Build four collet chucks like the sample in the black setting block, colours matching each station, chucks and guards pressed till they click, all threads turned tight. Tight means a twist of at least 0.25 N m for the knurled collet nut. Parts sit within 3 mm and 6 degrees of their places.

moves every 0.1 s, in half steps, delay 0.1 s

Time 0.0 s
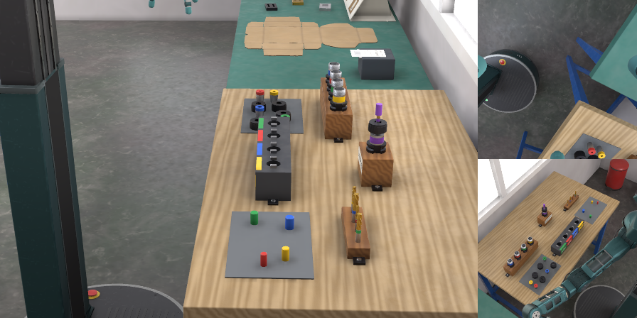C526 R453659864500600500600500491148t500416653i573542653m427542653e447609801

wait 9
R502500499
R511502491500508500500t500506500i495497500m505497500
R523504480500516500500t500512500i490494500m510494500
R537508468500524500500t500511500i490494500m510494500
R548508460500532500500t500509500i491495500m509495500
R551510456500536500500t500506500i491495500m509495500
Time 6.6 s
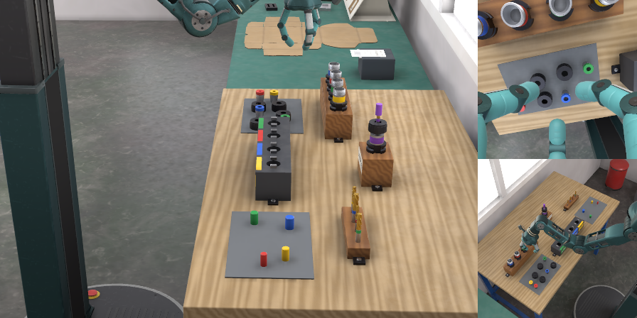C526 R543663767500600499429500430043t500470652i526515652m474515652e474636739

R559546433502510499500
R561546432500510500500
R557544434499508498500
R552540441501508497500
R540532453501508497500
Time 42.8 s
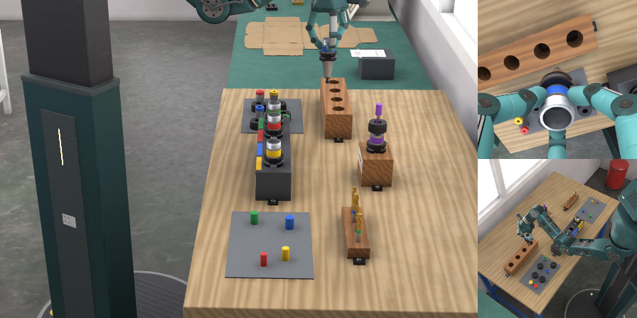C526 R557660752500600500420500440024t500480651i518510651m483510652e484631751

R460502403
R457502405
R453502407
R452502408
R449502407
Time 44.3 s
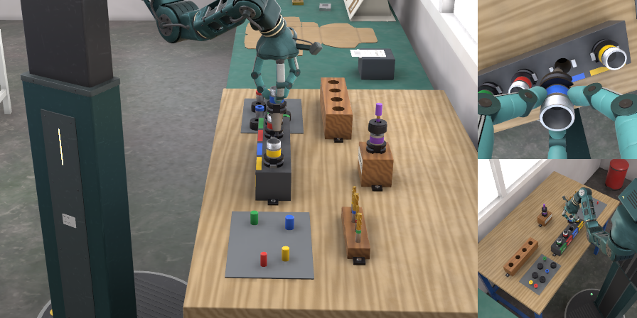C526 R520667680501600500420501440024t500480651i518510651m483510652e464633715

Ri463480470m540479466
Ri463480470m540479466
Ri463480470m540479466
Ri463480470m540479466
Ri463480470m540479466
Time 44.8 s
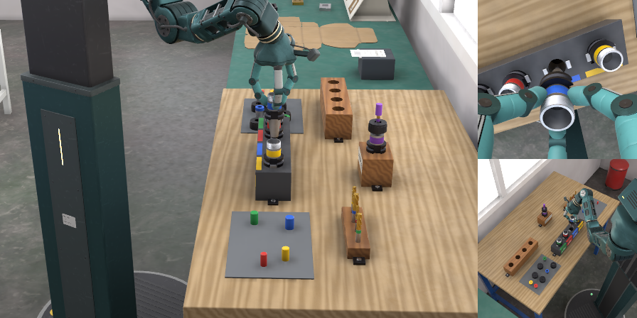C526 R520670678500600500420500440024t500480651i518510651m483510652e463633714

R498494501i463480470m540479465
Ri463480470m540479465
Ri463480470m540479465
R498496501i463480470m540479465
Rm540479466
Ri463480471m540479466
R498504501i463480470m540479465
R499518503i463480470m540479465
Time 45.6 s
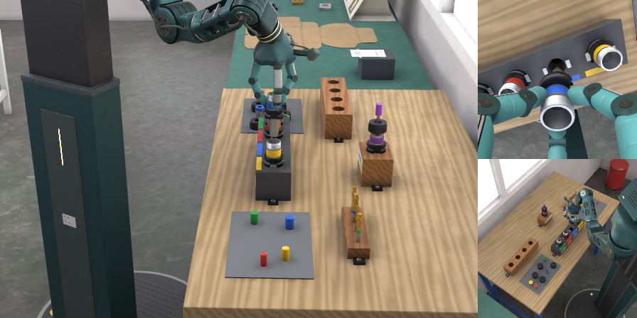C526 R519669678500600500420500440024t500480651i518510651m483510652e463633714

R499534503501500502500i463480470m540479465
R498546501i463480471m540479466
R500552500i463480471m540479466
R500554500i463480470m540479465
R498546501i463480470m540479465
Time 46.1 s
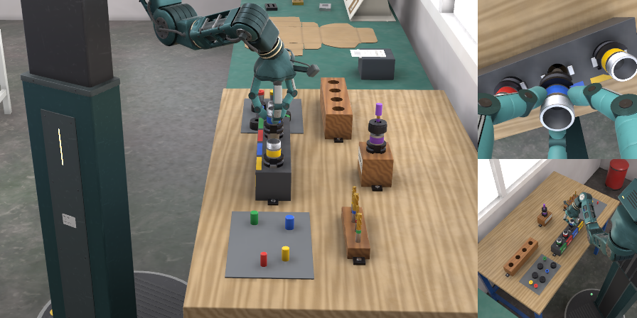C526 R519680679499600500420500440024t500480651i518510651m483510652e462635716

R498536501i463480470m540479465
R498526501i463480471m540479466
R498518501i463480471m540479466
R498516501i463480470m540479465
R498516501i463480471m541479466
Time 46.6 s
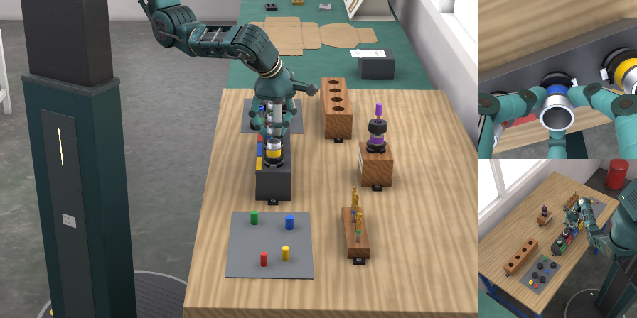C526 R519690679500600500420500440024t500480651i518510651m483510652e461636717

R498524501i463480471m540480466
R498530501i463480471m540480466
R498534501i463479469m539478467
hold
hold
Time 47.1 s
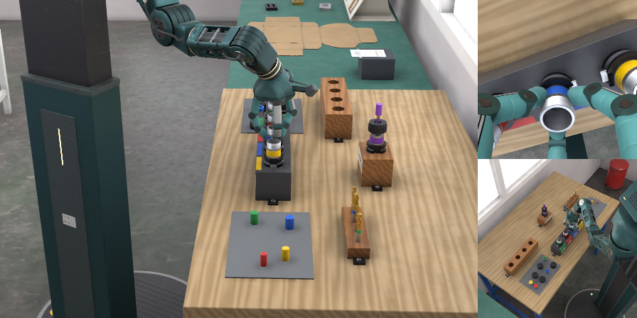C526 R519691678501600500420501440024t500480651i517510651m483510651e461636716

R499516503t500525486i470483479m531482478
R499500503502498504500t500509497i489494495m512493495
R499498503t500499500i500500501m500500501
R499500503500500500500t500499500i501500500m499500500
R499500503t500499499i501501499m500500499
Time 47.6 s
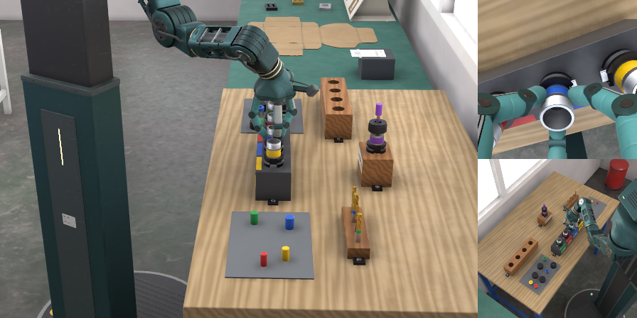C526 R520690678500600501420500440026t500478652i518511651m481511652e461636717

R499496503t500499499i501501499m499500499
R498478501t500497499i502501499m498501499
R501456502t500497500
R502436508t500499500
R502426520t500499502i502501502m498501502
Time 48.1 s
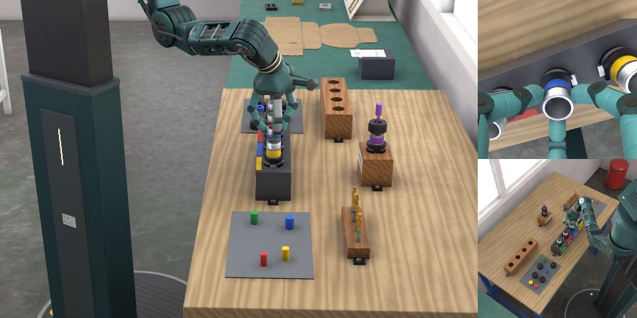C526 R519686679500600500420500440033t500475651i522512651m479512651e461636717

R505438545t500501500i498499500m503498499
R511460569t500499501i501501501m499501501
R515488590
R516508603i501501501
R516520608
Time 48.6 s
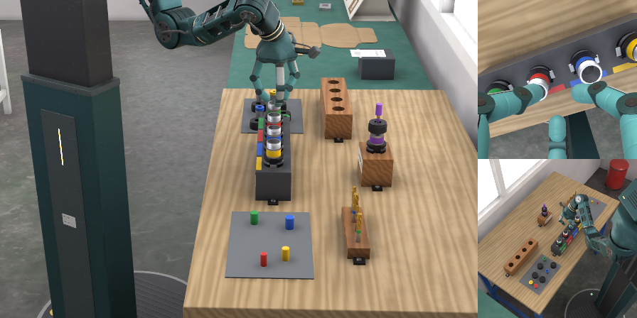C526 R522672693500600500420500440035t500474652i522513652m479512652e462640724

R517526605500502500500
R517528605
R517526605
R517526605
R517530605
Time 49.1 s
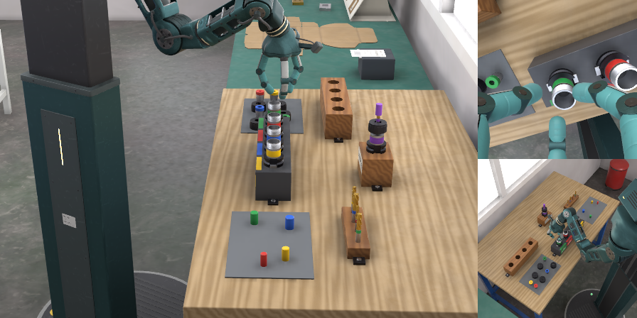C526 R526679722500600500420500441036t500474652i523513652m478513652e459648740

R517540600
R514552591
R510568572
R508574552
R505566529
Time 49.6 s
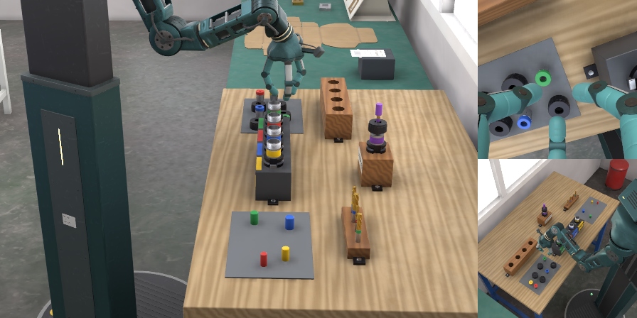C526 R530691748500600500420499441036t500474652i523513652m478513652e454652752

R501550511
R499526503
R500508500
hold
hold
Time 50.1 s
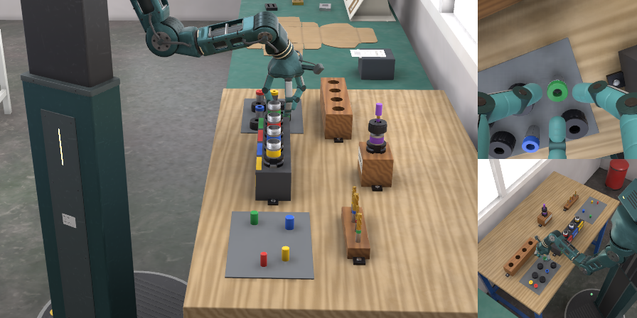C526 R530703751500600500420500441036t500474652i523513652m478513652e452653754

hold
hold
hold
R502500499
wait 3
R500512500
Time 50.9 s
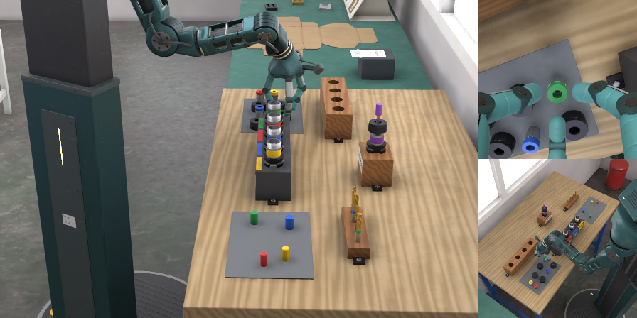C526 R531703751500600500420500441036t500474652i523513652m478513652e452653754

R500526500t500502500i498499500m502499500
R498526501t500504500i496498500m504498500
R498520501t500504500i496497500
R500512500t500504500i496497500m504498500
Rt500504500i496497500m504498500
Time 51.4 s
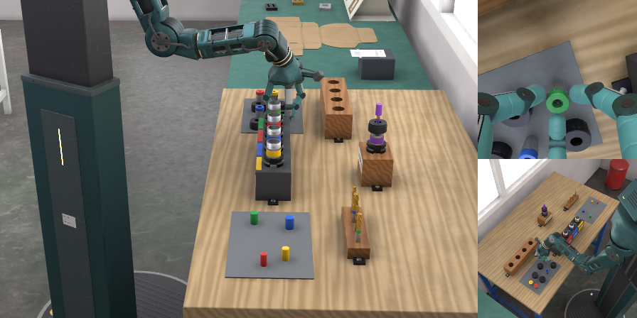C526 R530708751500600500420500441028t500477652i519511653m481511652e452653754

R500500500t500504500i496497500m504498500
Rt500504500i495497500m504497500
Rt500501500i498499499m501499499
Rt500505498i493496496m507496496
Rt500509495i487492492m513492492
Rt500513493i483490490m517490490
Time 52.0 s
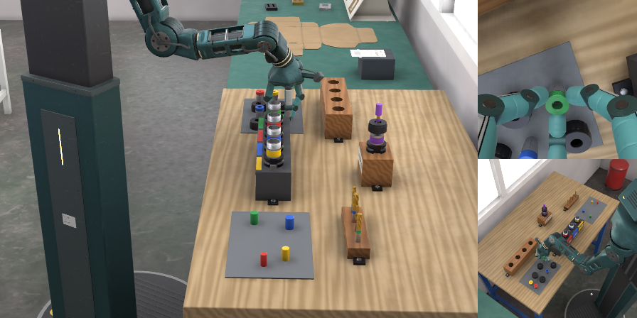C526 R531708751500600500420500441021t500481652i516509652m484509652e452653754

R500496500t500512494i484491491m516491491
R500480500
R500460500
R501438497
R498420492
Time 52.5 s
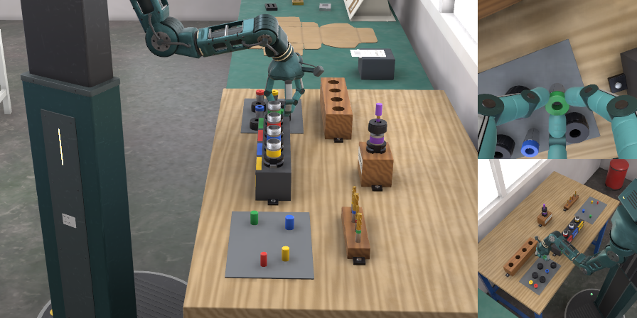C526 R530702751500600500420500441020t500482652i515509652m484509652e452653754

R494414476
R488418457
R480430435
R476444420
R476452415
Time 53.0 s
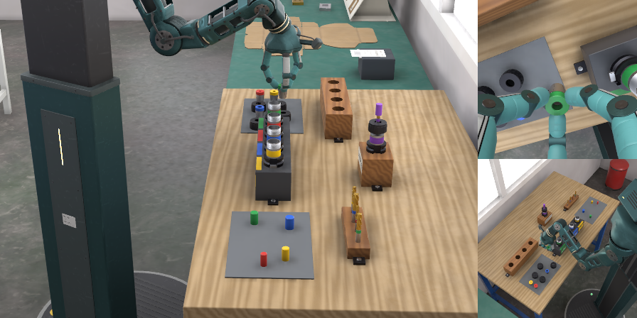C526 R527681740501600500420501440019t500482652i515509652m484509652e456651750

R477454417
R479466425
R482480439
R488498458
R492512477
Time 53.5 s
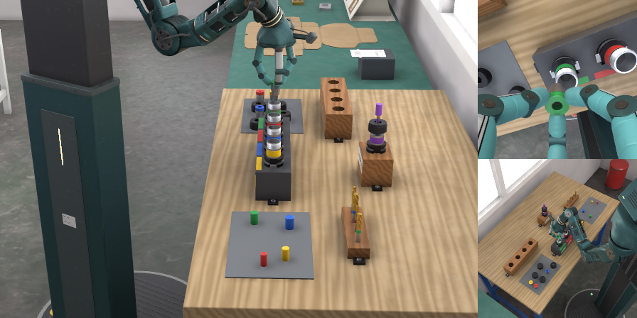C526 R522673720501600500420501440019t500482652i515509652m484509652e458648739

R497512490
hold
hold
hold
R498510501
R498522501
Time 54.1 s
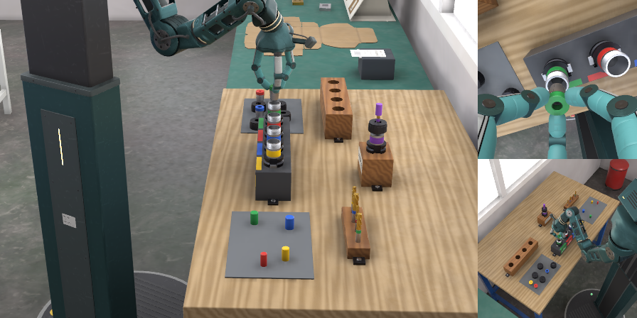C526 R522675718500600500420500440019t500482652i515509652m484509652e458648738

R498532501
R501534502
R501528502
R500518500
hold
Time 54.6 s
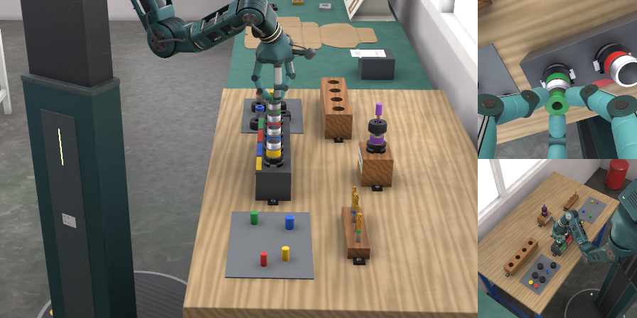C526 R522682719500600500420500440019t500482652i515509652m484509652e455650740

hold
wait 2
R498500501500498500500t500509496i488493494m512493494
Rt500503499i496498498m504497498
R500500500t500499500i501500500m499500500
Rt500499500i501501500m499501500
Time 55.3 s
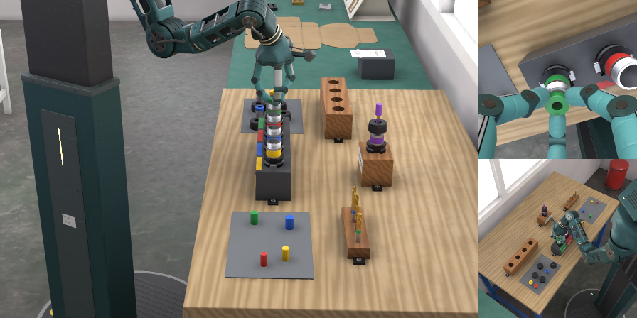C526 R521683718500600500420500440022t500481652i516509652m483510652e455650740

Rt500498500i501501500m498501500
Rt500498500i502501500m498501500
Rt500496500i503502500m497502500
Rt500497500i503502500
Ri503502500m497501500
Rt500499500
Rt500499500
R500494500
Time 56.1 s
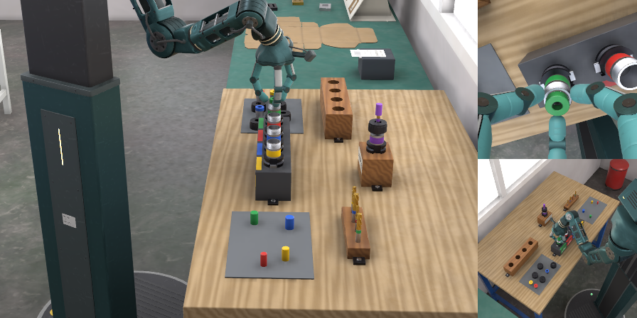C526 R522683718500600500420500440032t500476652i521512652m479512652e455650740

R498478501t500499500
R500464504t500498500i501501500m499501500
R499460514
R496466530
R493488550
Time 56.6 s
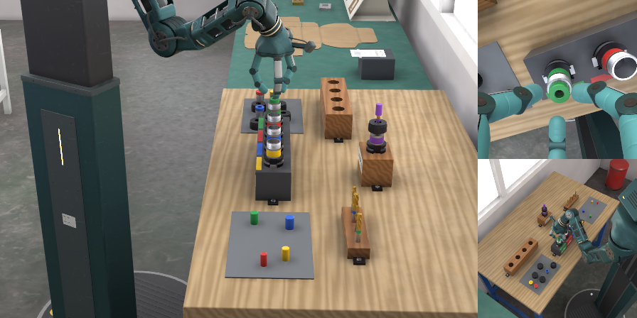C526 R521677720500600500420500440035t500474652i522513652m478513652e457649739

R490514565
R488536577
R487550585
R487556585
R487556585
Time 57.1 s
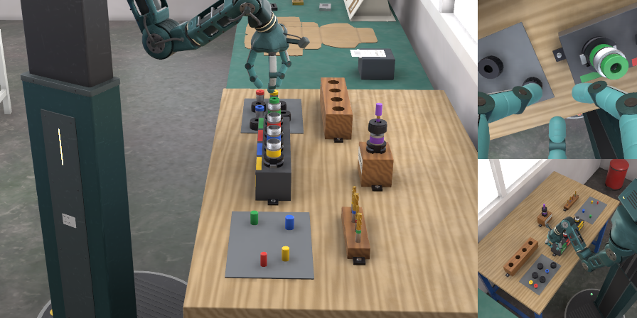C526 R519681738500600500420500440036t500474652i523513652m477513652e450654749

R487556585
R487556585
R489552579
R489546570
R491536555
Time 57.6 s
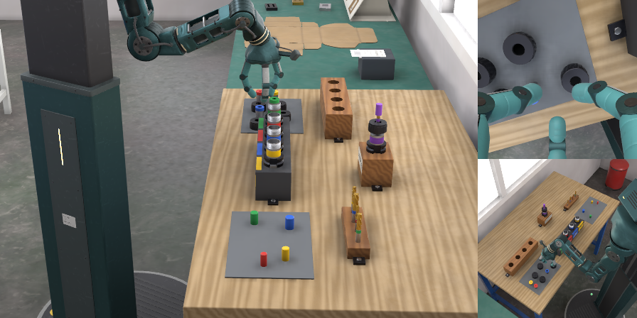C526 R515697760500600500420499440036t500474652i523513652m477513652e439657758

R495524537
R497514520
hold
hold
hold
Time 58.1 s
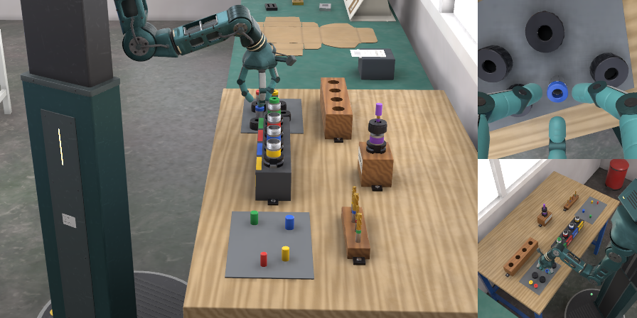C526 R514703769500600500420500440036t500474652i523513652m477513652e435658760

R500512500
R500526500t500502500i498499500m502499500
R500528500t500504500i496498500m504498500
R502520499
R500510500t500504500i496498500m504498500
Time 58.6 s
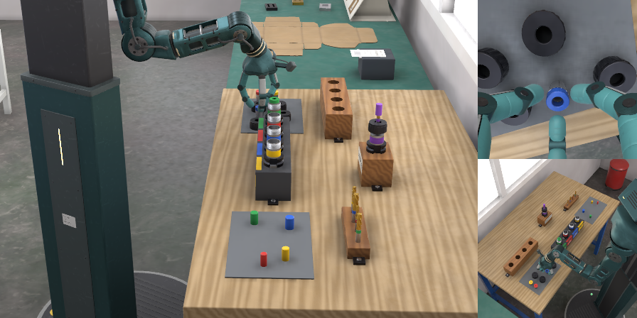C526 R514707769500600500420500440031t500476652i520512652m480512652e434658760

R500504500t500504500i496498500m504498500
Rt500504500i496498500m504498500
Rt500504500i496497500m504498500
R500500500t500502501i500500499m499500500
Rt500504498i493496496m506496497
Rt500508496i487493493m512493493
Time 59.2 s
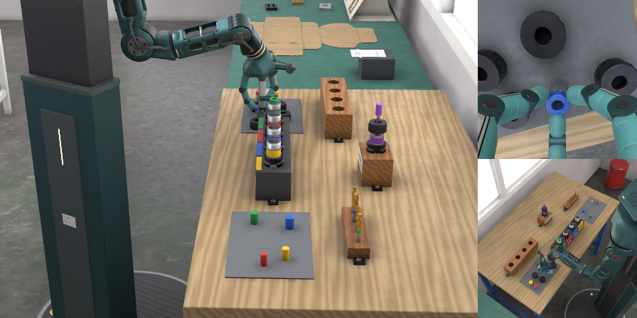C526 R514708769500600500420500440023t500481653i517510653m483510653e434658760

Rt500512493i483490490m517490490
R501496497t500511494i484491491m516491491
R507484492
R515468482i484491492
R532462459
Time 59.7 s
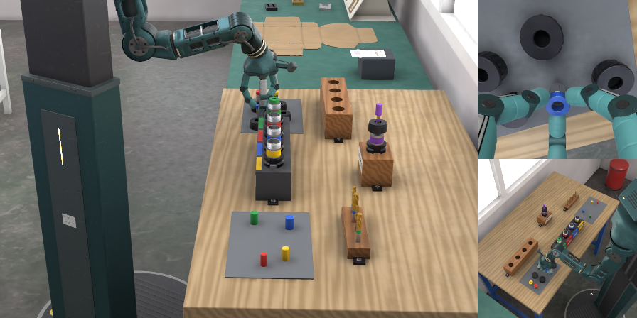C526 R515706768500600500420500440019t500482651i516509652m484509652e435658760

R549462439
R559464424
R560466419
R557466414
R552464412
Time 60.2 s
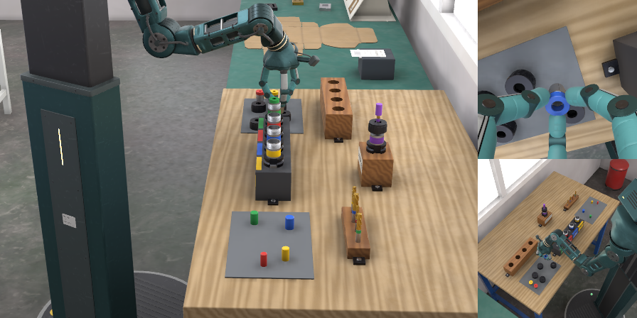C526 R529696750500600500420500440019t500482651i516509652m484509652e450654754

R546464409
R537462406
R527462403
R516462400
R498462401
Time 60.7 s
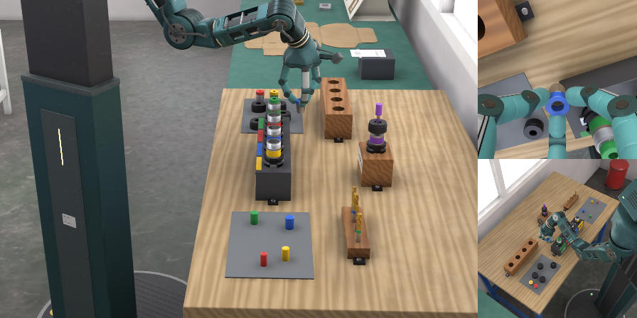C526 R539687724500600500420500440019t500482651i516509652m484509652e466645742

R483462402
R466464405
R452466410
R447468413
R445468414
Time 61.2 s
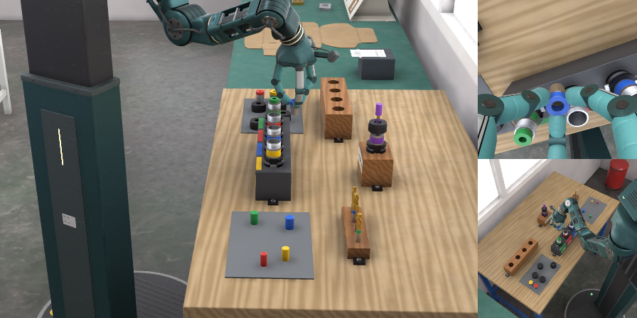C526 R532677698501600500420501440019t500482651i516509652m484509652e467638727

R447476417499502503500
R453486428
R467502448
R479514470500500500500
R491512487
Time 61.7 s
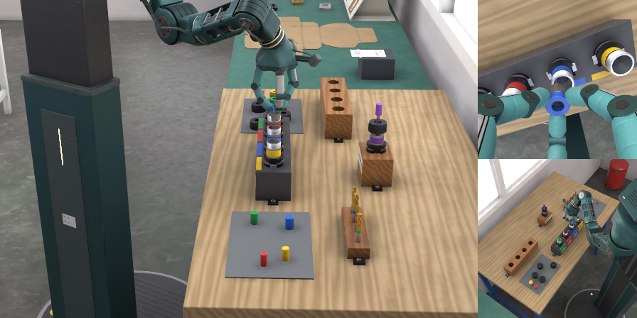C526 R520674679500600500420500440019t500482651i516509652m484509652e463634716

hold
hold
hold
R501510502
R501520502
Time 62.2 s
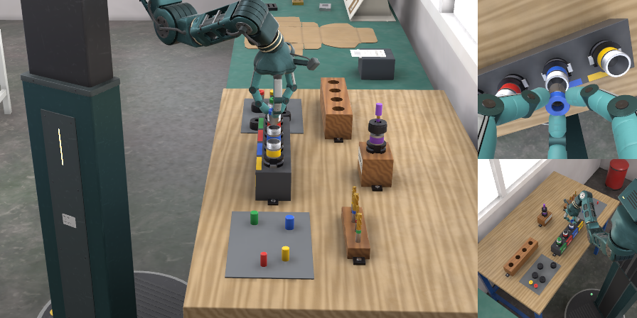C526 R520675678500600500420500440019t500482651i516509652m484509652e463634715

R500530500
R500534500
R498528501i484492491
R500516500i484492491
R500508500i484492491
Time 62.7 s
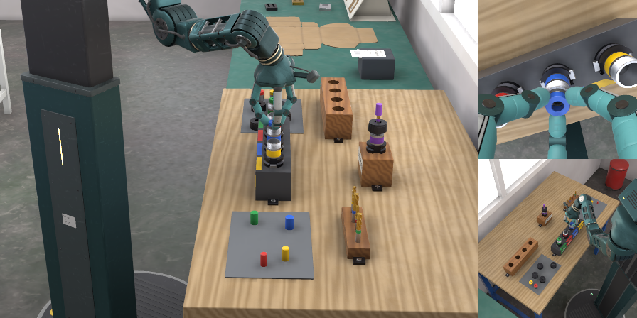C526 R520683678500600500420500440019t500482651i516509652m484509652e462635716

Ri484492491
Ri484492492
Ri484492492
Rt500508497i488494494m512494494
Rt500503499i496498498m504498498
Rt500499500i501500500m499500500
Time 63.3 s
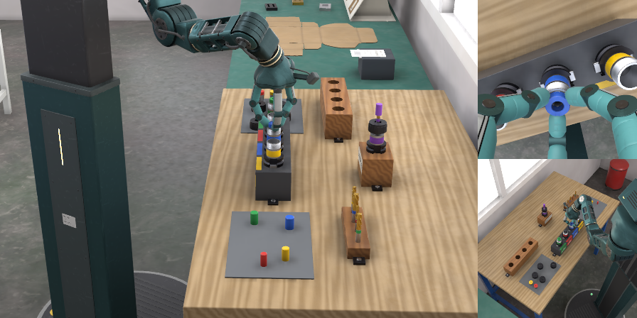C526 R520683678500600500420500440020t500482651i516509652m484509652e462635716

Rt500499500
R500500500t500498500i501501500m499501500
Rt500498500i502501500m498501500
Rt500496500i503502500m497502500
Rt500498500
Rt500498500i503502500m497502500
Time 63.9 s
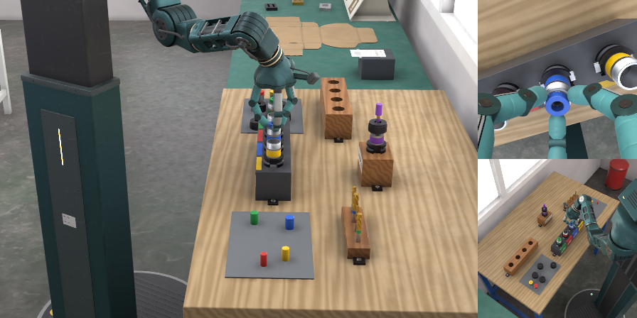C526 R520683678500600500420500440027t500478652i519511652m481511652e462635716

R500496500t500498500
R501478502
R501460506500498500500t500497500i502501500m498501500
R504450523500490500500
R509450545500484500500
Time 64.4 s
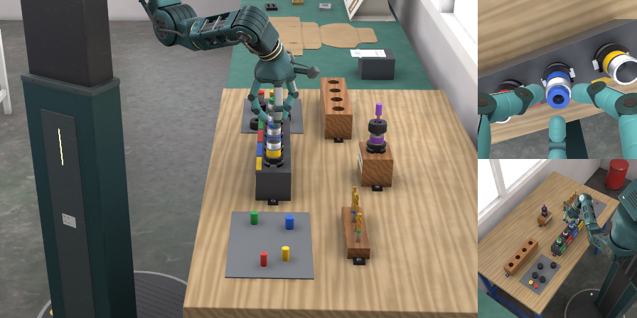C526 R520679679500600500420500440034t500475652i522513652m478513652e462635716

R516466575501478502500
R521486596501474502500
R524504606500474500500
R525514607500474500500
R521520605503474501500
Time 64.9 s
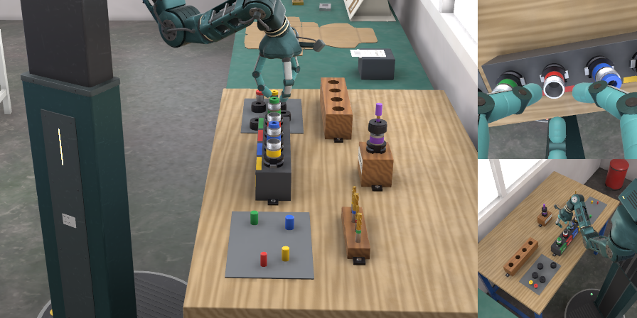C526 R524672700500600499434500425037t500474652i523513652m477513652e465639725

R520524603503474501500
R519528604502472499500
R514528604500472500500
R511528606500472500500
R508528605502474499500
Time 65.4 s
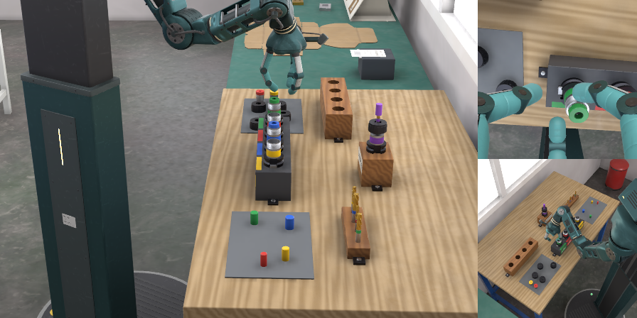C526 R529678728500600500455499410037t500474652i523513652m477513652e466644739

R503528605502474499500
R501528605500474500500
R497528607500472500500
R494528606503472501500
R493526607503474501500
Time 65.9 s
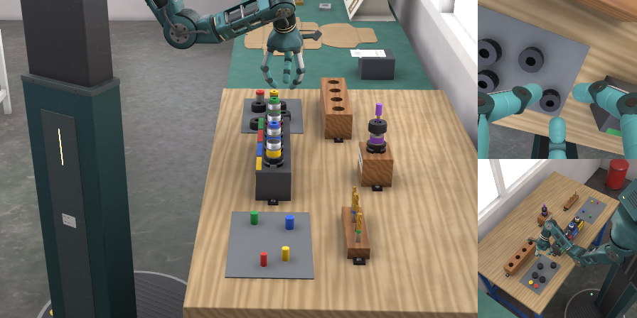C526 R530686757500600499480499402037t500474652i523513652m477513652e464648752

R491526603502474499500
R489528604502474499500
R488528603502474499500
R490532597500474500500
R490536585500476500500
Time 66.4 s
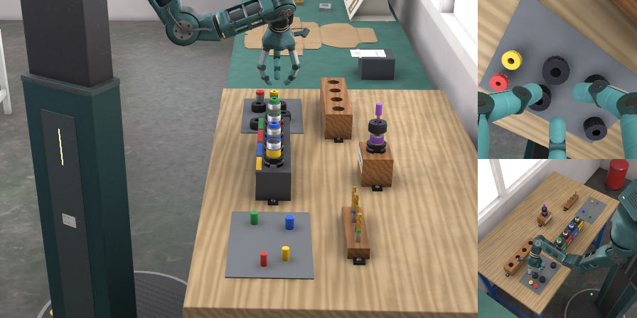C526 R527694786500600500505500400037t500474652i523513652m477513652e463648764

R494536560502482499500
R496532534502488499500
R499520514502494499500
hold
hold
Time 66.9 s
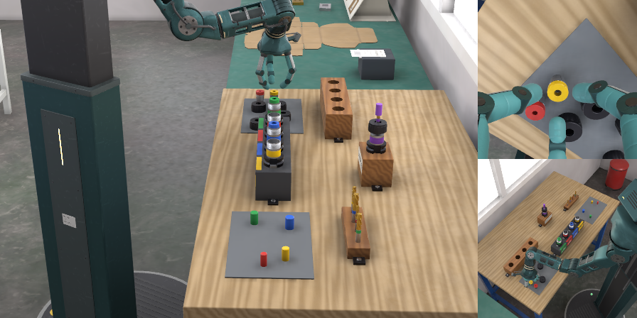C526 R525703801500600499519499402037t500474652i523513652m477513652e464647769

hold
R500512500
R500526500t500501500i498499500m502499500
R499528498t500503500i496498500m503498500
R499520498
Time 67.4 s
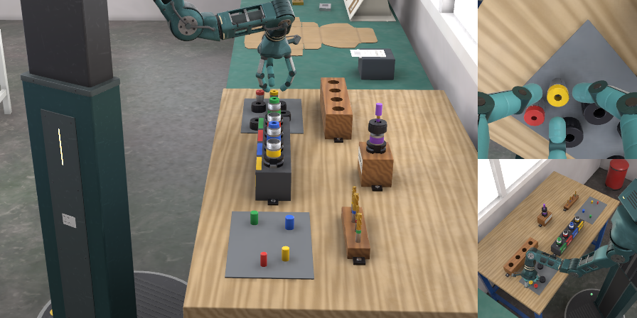C526 R525705801500600500519500402036t500474652i523513652m477513652e464647769

R500510500t500503500i496498500m504498500
R500504500t500503500i496498500m504498500
R500500500500498500500t500503500i496498500
R500500500t500503501i496498500m504498500
Rt500503501i496498500m504498500
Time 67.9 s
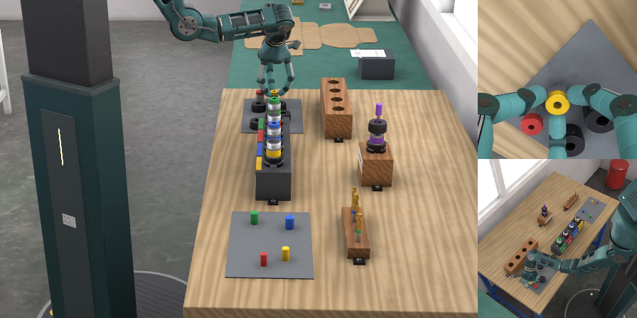C526 R525708800500600500520500402025t500479652i517510652m482510652e464647769

Rt500504500i501500500m501499500
Rt500504498i494496497m505497497
Rt500508496i488493493m511494494
Rt500508496i487492493m511494494
hold
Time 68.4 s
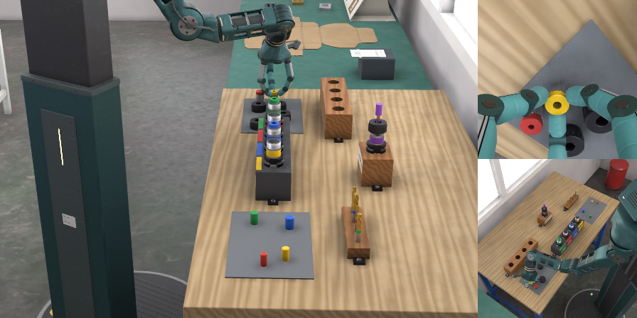C526 R525708800500600500520500402021t500481652i516509652m484509652e464647769

R501490497500502500500
R501470493
R505454477500508500500
R511444450500514500500
R517446427500518500500t500509496i487493494m512493494
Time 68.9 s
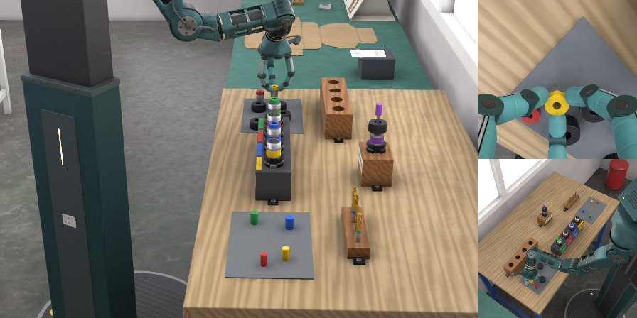C526 R526703798500600500517500402020t500481652i515509652m484509652e464648768

R520452411501522502500t500510495i486492493m514492493
R521462402501522502500t500512494i484491491m515492492
R522468399498522501500
R522474399498522501500
R520476400498522501500
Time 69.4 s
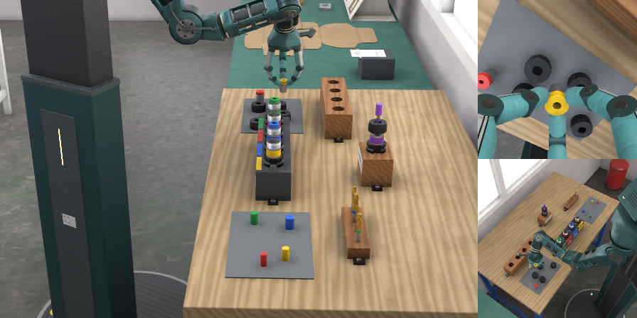C526 R531691774500600501498501400019t500481652i515509652m485509652e466647759

R517476399500522500500
R514478397499522498500
R511476396497522499500
R505476397498522501500
R502476396500522500500
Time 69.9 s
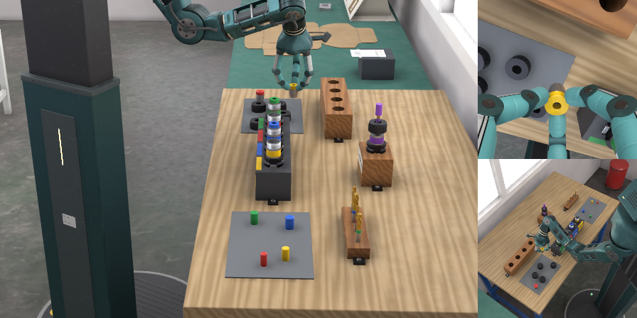C526 R536684746500600500477500403019t500481652i515509652m485509652e470643746

R498476396500522500500
R493476396498522501500
R490476398498522501500
R485476399498520501500
R481476399499520498500
